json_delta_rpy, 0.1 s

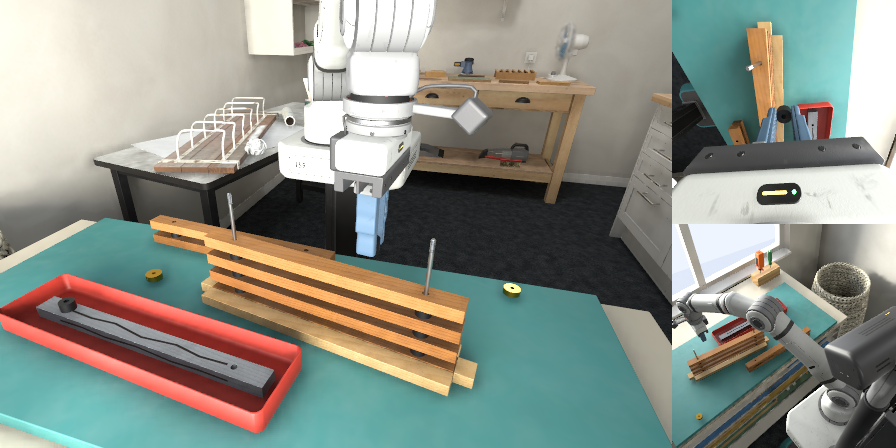R 674 279 219, 1 -1 -100, 100 -4 1, 20. Base. Camera 1041 369 429, -84 -30 -45, -34 94 1

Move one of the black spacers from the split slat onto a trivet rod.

{"arm": {"position": {"x": -8.4, "y": 15.6, "z": 9.9}, "rotation": {"roll": -0.1, "pitch": -0.2, "yaw": 1.3}, "grip": 0.00}}
